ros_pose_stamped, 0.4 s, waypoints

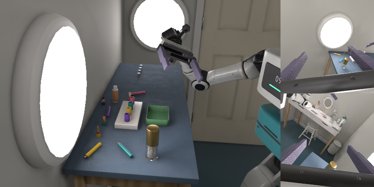R 439 -118 281, 1 96 -29, 92 11 37, 128. L 349 381 414, 85 -46 -25, -36 -86 35, 128. Base. Camera 703 761 590, -12 -91 -40, -99 12 2
right_pose: {position: {x: 0.4388, y: -0.1178, z: 0.2812}, orientation: {x: -0.447, y: -0.668, z: -0.497, w: 0.327}}
right_gripper: {position: 0.1280}
left_pose: {position: {x: 0.3493, y: 0.3812, z: 0.4140}, orientation: {x: 0.790, y: -0.046, z: 0.555, w: 0.256}}
left_gripper: {position: 0.1280}
base: {forward: 0.0000, left: 0.0000, turn_left: 0.000}

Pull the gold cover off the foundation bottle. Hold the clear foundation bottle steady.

right_pose: {position: {x: 0.4482, y: -0.1097, z: 0.2704}, orientation: {x: -0.502, y: -0.644, z: -0.486, w: 0.311}}
right_gripper: {position: 0.0880}
left_pose: {position: {x: 0.3601, y: 0.3613, z: 0.3940}, orientation: {x: 0.788, y: -0.073, z: 0.553, w: 0.261}}
left_gripper: {position: 0.0880}
